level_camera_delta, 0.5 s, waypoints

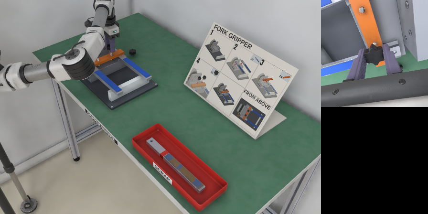R -221 833 1289, 0 100 0, -56 0 83, 31. Base. Camera 949, 0 68 73, 100 0 0

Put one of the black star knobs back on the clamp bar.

R500510500500501500469 B500500500
